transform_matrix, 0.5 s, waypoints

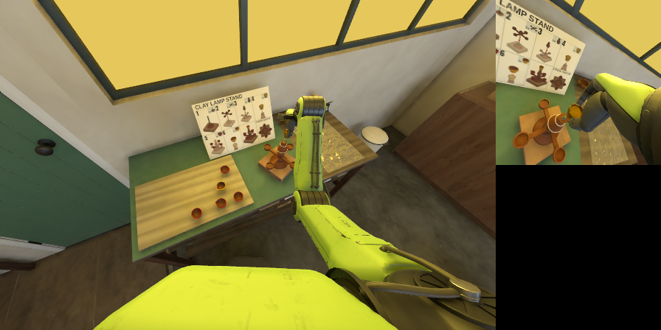R 646 -154 1082, 0 0 -100, 100 0 0, 18, tips 15 24 124, 15 70 125, 7 45 62, -10 43 56. Base. Camera 122 2 1585, 56 2 -83, 3 -100 0
matrix: -0.004 1.000 0.003 0.646 1.000 0.004 0.000 -0.154 0.000 0.003 -1.000 1.082; gripper: 0.018; thumb: 0.015 0.024 0.124; index: 0.015 0.070 0.125; middle: 0.007 0.045 0.062; ring: -0.010 0.043 0.056
base: 0.000 0.000 0.000

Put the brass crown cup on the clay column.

matrix: -0.012 1.000 0.003 0.647 1.000 0.012 0.000 -0.150 0.000 0.003 -1.000 1.070; gripper: 0.003; thumb: 0.016 0.035 0.122; index: 0.016 0.060 0.123; middle: 0.007 0.045 0.063; ring: -0.010 0.042 0.056
base: 0.000 0.000 -0.001
